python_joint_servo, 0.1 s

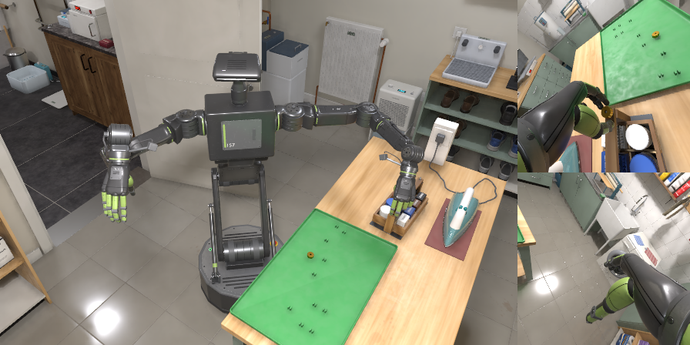R joints 86 56 -40 89 62 -105 26, 519 -396 351, 0 0 -100, 99 -16 0, 96, tips 15 -12 123, 21 106 124, 4 106 125, -13 107 122, -28 104 102. L joints 78 91 -79 77 117 -61 -46, 427 563 131, 0 -1 -100, -90 43 -1, 31, tips 15 -24 124, 24 -71 126, 6 -70 125, -10 -40 63, -21 -39 57. Torso joints 433. Base. Camera 1485 -104 1256, -76 10 -64, 12 99 0
right.servo_j([1.502, 0.986, -0.697, 1.550, 1.089, -1.831, 0.462])
right.gripper.move(0.096)
right.move_thumb(0.015, -0.012, 0.123)
right.move_index(0.021, 0.106, 0.124)
right.move_middle(0.004, 0.106, 0.125)
right.move_ring(-0.013, 0.107, 0.122)
right.move_little(-0.028, 0.104, 0.102)
left.servo_j([1.363, 1.580, -1.385, 1.351, 2.035, -1.063, -0.801])
left.gripper.move(0.031)
left.move_thumb(0.015, -0.024, 0.124)
left.move_index(0.024, -0.071, 0.126)
left.move_middle(0.006, -0.070, 0.125)
left.move_ring(-0.010, -0.040, 0.063)
left.move_little(-0.021, -0.039, 0.057)
torso.move(0.433)
base.move(0.000, 0.000, 0.000)

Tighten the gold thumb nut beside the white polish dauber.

right.servo_j([1.502, 0.984, -0.698, 1.548, 1.088, -1.830, 0.461])
left.servo_j([1.323, 1.657, -1.367, 1.551, 1.754, -0.891, -0.253])
left.move_thumb(0.015, -0.025, 0.124)
left.move_index(0.024, -0.070, 0.126)
left.move_ring(-0.010, -0.040, 0.065)
left.move_little(-0.021, -0.039, 0.058)
